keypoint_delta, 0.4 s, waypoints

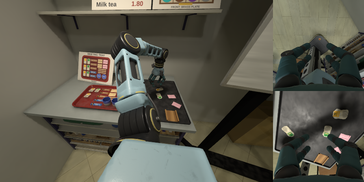R 151 377 599, -1 100 0, 94 2 34, 46, tips 19 -31 131, 19 31 131, -19 31 131, -19 -31 131. L -247 245 -348, 0 100 0, -63 0 78, 40, tips 19 28 131, 19 -28 131, -19 -28 131, -19 28 131. Base. Head -83 37. Camera 1315, 0 60 80, 100 0 0

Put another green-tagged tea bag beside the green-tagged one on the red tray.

R544585505496502512512500488i500500500m500500500r500500500 L501500501496499502502499495t500500500i500500501m500500501r500500501 B500500500
